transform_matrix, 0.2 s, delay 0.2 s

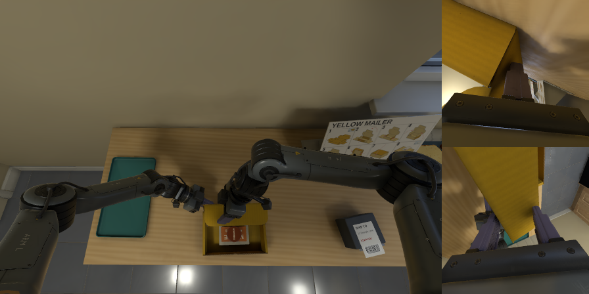R 268 -5 1064, -28 34 -90, -95 2 31, 57. L 293 27 888, -31 -81 -50, 94 -19 -29, 0. Base. Head 0 69. Camera 216 0 1764, 36 0 -93, 0 -100 0
right matrix: -0.123 -0.952 -0.281 0.268 -0.939 0.019 0.345 -0.005 -0.322 0.306 -0.896 1.064; gripper: 0.057
left matrix: -0.142 0.939 -0.315 0.293 0.561 -0.185 -0.807 0.027 -0.815 -0.291 -0.500 0.888; gripper: 0.000
base: 0.000 0.000 0.000
head: 0.001 1.200

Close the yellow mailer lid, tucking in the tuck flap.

right matrix: 0.005 -0.999 -0.043 0.206 -0.941 -0.019 0.339 -0.008 -0.339 0.039 -0.940 1.025; gripper: 0.056
left matrix: -0.145 0.937 -0.317 0.290 0.560 -0.187 -0.807 0.027 -0.816 -0.295 -0.497 0.887
head: 0.004 1.200
